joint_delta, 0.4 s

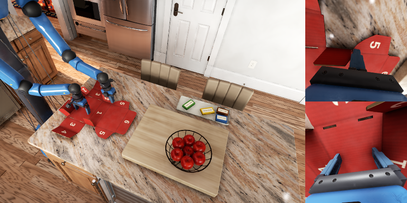R joints -23 17 79 0 -96 -67, 499 -35 15, 0 -1 -100, -100 0 0, 94. L joints -10 34 55 -2 -77 -79, 666 120 40, 20 1 -98, 98 1 20, 0. Torso joints 830. Base. Camera 1285 -667 1123, -23 63 -75, 92 38 4

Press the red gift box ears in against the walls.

R497497487500518503500 L499466596501438503500 T499
